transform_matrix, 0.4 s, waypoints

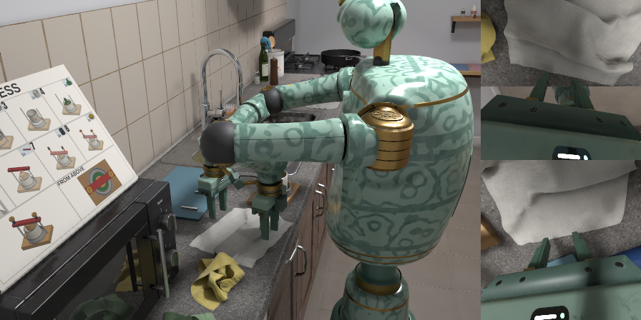R 467 -41 50, -1 0 -100, 36 93 0, 44. L 298 48 50, 1 0 -100, -33 -95 0, 43. Base. Camera 128 1126 726, 20 -90 -39, -98 -21 -4
right matrix: -0.934 0.356 -0.008 0.467 0.356 0.934 0.002 -0.041 0.009 -0.001 -1.000 0.050; gripper: 0.044
left matrix: 0.945 -0.327 0.008 0.298 -0.327 -0.945 -0.002 0.048 0.008 -0.001 -1.000 0.050; gripper: 0.043
base: 0.000 0.000 0.000

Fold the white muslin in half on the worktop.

right matrix: -0.937 0.349 0.001 0.470 0.349 0.937 0.009 -0.035 0.002 0.009 -1.000 0.014
left matrix: 0.945 -0.328 0.006 0.296 -0.328 -0.945 -0.014 0.033 0.010 0.011 -1.000 0.015
